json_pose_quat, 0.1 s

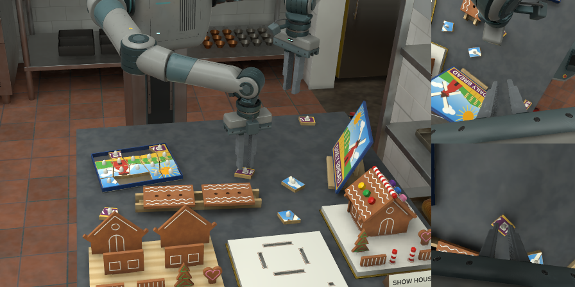R 747 -10 39, 0 0 -100, 5 100 0, 22. L 702 147 238, 0 0 -100, -94 -34 0, 22. Base. Camera 2128 -719 1048, -78 35 -52, 39 92 3
{"right": {"position": [0.747, -0.010, 0.039], "rotation": [0.001, 0.024, 1.000, 0.001], "gripper": 0.022}, "left": {"position": [0.702, 0.147, 0.238], "rotation": [0.001, 0.818, -0.576, 0.000], "gripper": 0.022}, "base": [0.000, 0.000, 0.000]}

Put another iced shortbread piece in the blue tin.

{"right": {"position": [0.747, -0.010, 0.030]}, "left": {"position": [0.702, 0.148, 0.238], "rotation": [0.000, 0.818, -0.576, 0.000]}}
